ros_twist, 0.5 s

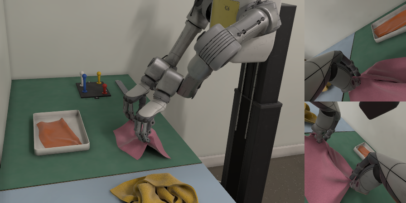R 513 53 871, 3 -2 -100, 96 27 2, 0, tips 17 41 134, 25 56 135, 6 56 135, -11 52 132. L 522 228 872, 0 5 -100, -90 -44 -2, 1, tips 17 -43 133, 25 -59 135, 6 -60 135, -11 -56 132. Base. Camera 881 1317 1477, -31 -88 -37, -95 31 5

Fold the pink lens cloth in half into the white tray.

right_twist: {linear: {x: 0.049, y: -0.020, z: 0.169}, angular: {x: 0.02, y: -0.04, z: -0.22}}
right_gripper: {position: 0.000}
right_thumb: {thumb_x: 0.000, thumb_y: 0.000, thumb_z: 0.000}
right_index: {index_x: 0.000, index_y: 0.000, index_z: 0.000}
right_middle: {middle_x: 0.000, middle_y: 0.000, middle_z: 0.000}
right_ring: {ring_x: 0.000, ring_y: 0.000, ring_z: 0.000}
left_twist: {linear: {x: 0.046, y: -0.017, z: 0.170}, angular: {x: -0.01, y: -0.06, z: -0.37}}
left_gripper: {position: 0.000}
left_thumb: {thumb_x: 0.000, thumb_y: 0.000, thumb_z: 0.000}
left_index: {index_x: 0.000, index_y: 0.000, index_z: 0.000}
left_middle: {middle_x: 0.000, middle_y: 0.000, middle_z: 0.000}
left_ring: {ring_x: 0.000, ring_y: 0.000, ring_z: 0.000}
cmd_vel: {linear: {x: 0.000, y: 0.000}, angular: {z: 0.000}}
